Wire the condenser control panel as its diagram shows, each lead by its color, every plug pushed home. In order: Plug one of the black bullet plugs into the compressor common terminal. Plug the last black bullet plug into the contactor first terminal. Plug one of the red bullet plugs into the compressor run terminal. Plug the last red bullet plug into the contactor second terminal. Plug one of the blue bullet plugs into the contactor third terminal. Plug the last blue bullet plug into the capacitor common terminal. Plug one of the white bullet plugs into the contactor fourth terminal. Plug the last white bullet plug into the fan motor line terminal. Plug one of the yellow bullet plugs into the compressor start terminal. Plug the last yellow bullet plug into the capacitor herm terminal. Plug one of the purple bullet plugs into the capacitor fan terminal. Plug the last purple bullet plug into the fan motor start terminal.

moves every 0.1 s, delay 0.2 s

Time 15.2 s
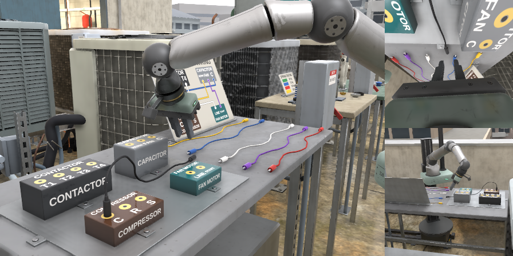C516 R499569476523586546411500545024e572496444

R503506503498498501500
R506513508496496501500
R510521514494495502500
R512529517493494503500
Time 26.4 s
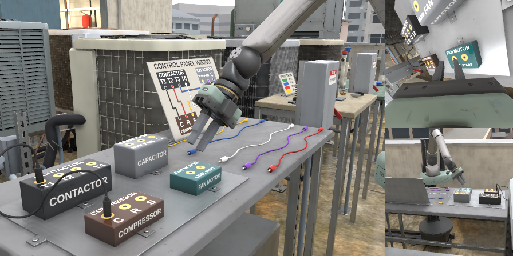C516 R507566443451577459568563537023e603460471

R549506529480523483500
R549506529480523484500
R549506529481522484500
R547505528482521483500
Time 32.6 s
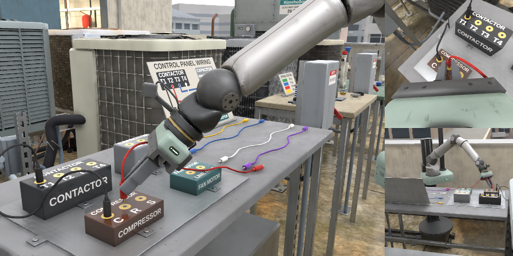C516 R474571395431571490486500599012e590484423

R499515501500500498500
R499519501500500497500
R499518501
R500514501501501497500
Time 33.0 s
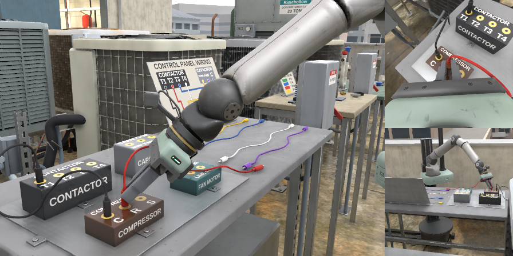C516 R474574395430571489485500599012e589486422

R500506501501501498500
R500499501501501499500
R500497501
R500497501500500500500
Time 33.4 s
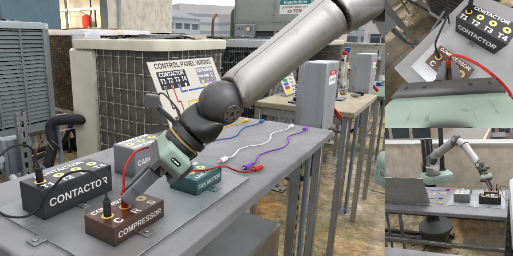C516 R474575395430571490486500599012e590486421

hold
hold
R500497501500500500512
hold
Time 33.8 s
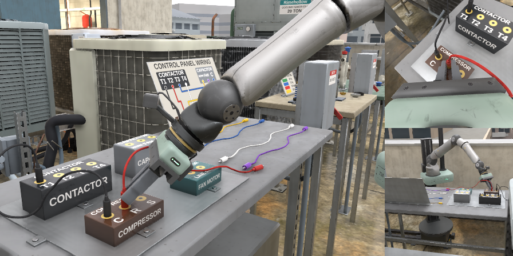C516 R474575395430571490486500599012e590486422

hold
R501501499
R502500500
R507496501501500499500
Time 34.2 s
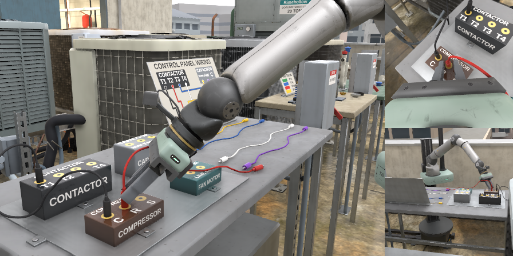C516 R474574395430571490486500599024e590485422

R514491502501500498500
R526485505502501497500
R535481508504501497500
R535483513507500498500
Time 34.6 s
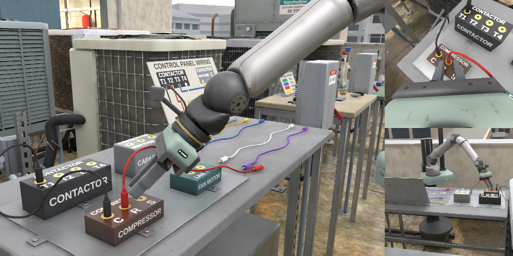C516 R479571396432573491486499599024e592482422

R530490520511499498500
R525498525515499498500
R521502528517499499500
R519504530517498497500
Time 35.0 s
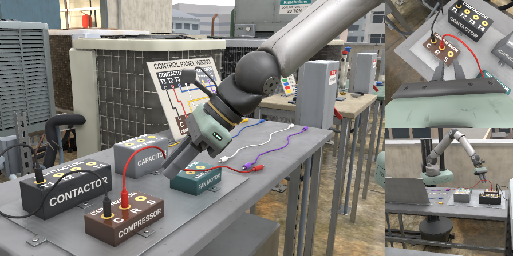C516 R493565403434575500485487598024e605472421

R520504531517498493500
R521504531516498489500
R522505529516498486500
R522506530515498483500
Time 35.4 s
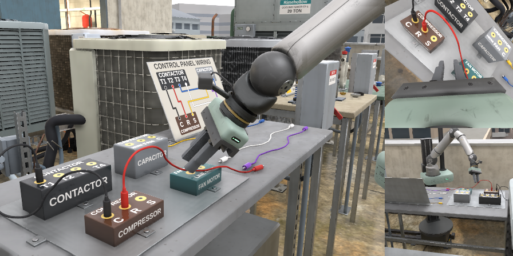C516 R502566416439577518480464591024e612471417

R523506529513498480500
R524505530511498477500
R524505530510498475500
R525504529509498472500
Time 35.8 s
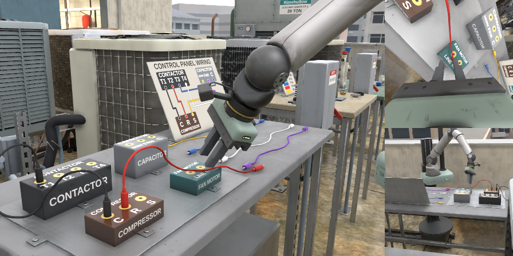C516 R512569430460585534465452581024e610468422

R526504528508499469500
R526504528506499467500
R526503528504500465500
R526502527503501464500
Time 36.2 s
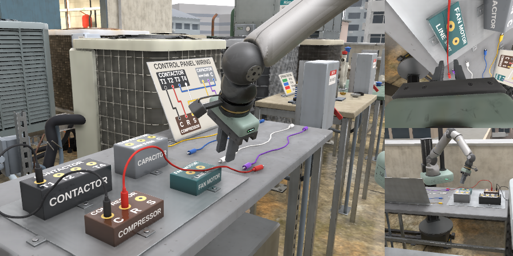C516 R523570443498589545444462573024e602470429

R525501524502501465500
R519500518501501473500
R512499512500502482500
R506500505500501491500
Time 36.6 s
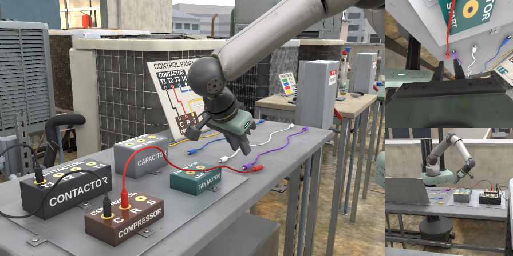C516 R534571454543576548432492572024e588479434

hold
hold
hold
hold
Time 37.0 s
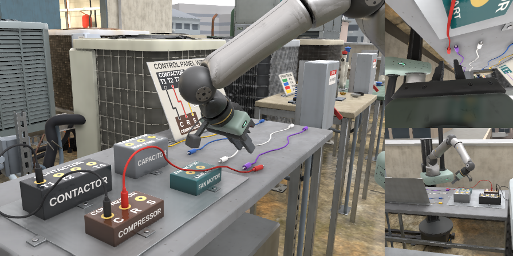C516 R536571456552571548432500573024e584484436

R503505503500501500496
R507511507500502500500
R513520511500503500500
R517527514500503500500
R516527514501503500500
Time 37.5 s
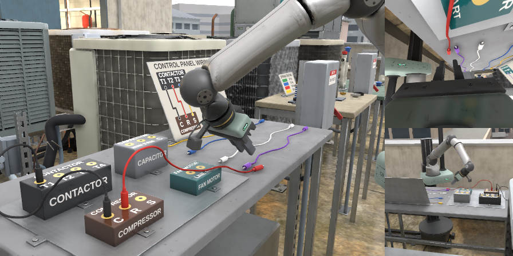C516 R538573457553571547433500574020e583484436

R513523511
R509516507500501500500
R505509504
hold
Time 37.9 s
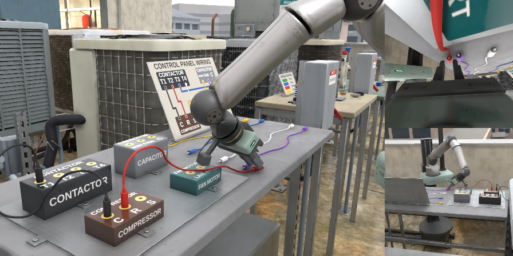C516 R544584463554570546436500577020e582485437

R500501500
R500501500500500500481
hold
hold
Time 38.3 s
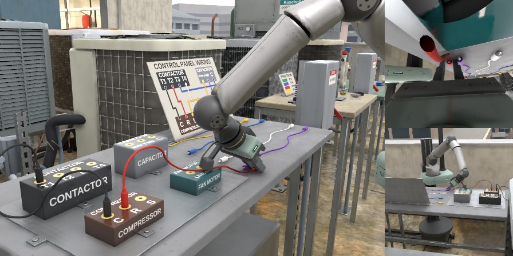C516 R545586464555570545436500577019e581485438

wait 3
R496495499500499506500
R490487497500498513500
R481478491499498523500e530470495
R470472486499498531500
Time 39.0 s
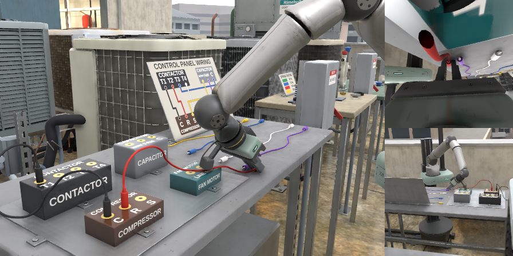C516 R545586464552572545436498577012e583484438

R461471480498498535500
R455474477496498535500
R453475475495499533500
R452475474494499531500
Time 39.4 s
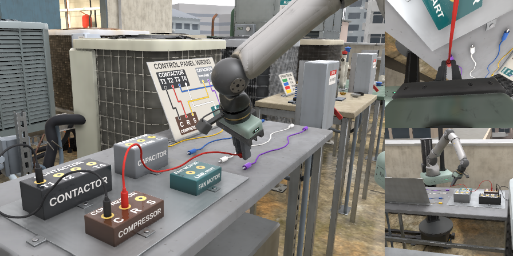C516 R533575458516588545440472575012e597471436

R452475474493500529500
R452476474492500526500
R452481474491500524500
R451489475490500521500
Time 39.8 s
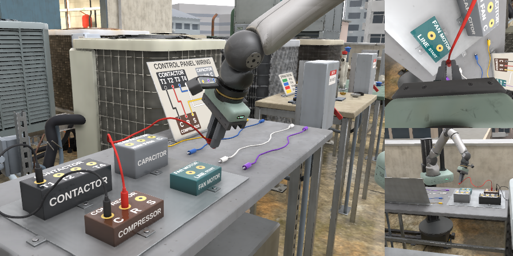C516 R512564446473589536458455579012e605465434

R449496476488501519500
R448503477487501517500
R448506477487500514500
R448505478486500511500
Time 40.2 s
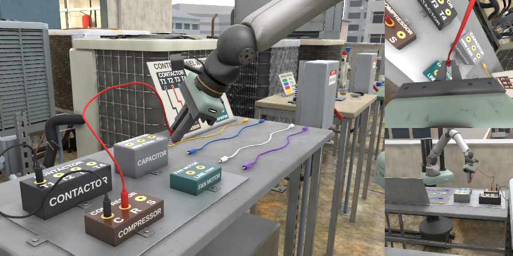C516 R490558435445581523473457586012e602469431

R448504480484500508500
R447503482483499506500
R447502484483499504500
R449502485484499502500
